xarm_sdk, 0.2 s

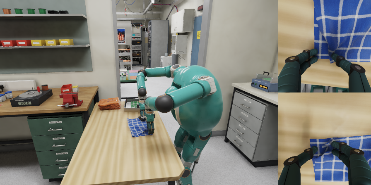R 357 -123 21, 0 0 -100, -6 100 0, 36, tips 0 -27 145, 12 26 147, -12 26 147. L 338 80 21, -1 -1 -100, 5 -100 1, 36, tips 0 27 146, 12 -26 147, -12 -26 147. Base. Camera 556 1085 668, -13 -94 -32, -99 15 -2
right.set_servo_cartesian([357.3, -123.0, 21.4, 179.8, 0.0, -176.4])
right.set_gripper_position(241)
right.move_thumb(0.0, -26.9, 145.2)
right.move_index(11.5, 26.0, 146.5)
right.move_middle(-11.5, 25.8, 146.6)
left.set_servo_cartesian([338.2, 79.8, 21.1, 179.6, 0.4, 3.1])
left.set_gripper_position(242)
left.move_thumb(0.0, 27.1, 145.6)
left.move_index(11.5, -25.9, 146.7)
left.move_middle(-11.5, -26.0, 146.6)
base.move(0.0, 0.0, 0.0)

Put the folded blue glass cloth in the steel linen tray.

right.set_servo_cartesian([356.3, -123.0, 33.4, 179.8, 0.0, -176.4])
right.set_gripper_position(237)
right.move_thumb(0.0, -27.1, 145.2)
right.move_index(11.5, 25.0, 146.5)
right.move_middle(-11.5, 24.8, 146.6)
left.set_servo_cartesian([341.2, 79.8, 34.1, 179.7, 0.4, 3.1])
left.set_gripper_position(244)
left.move_thumb(0.0, 27.3, 145.6)
left.move_index(11.5, -26.0, 146.7)
left.move_middle(-11.5, -25.0, 146.6)
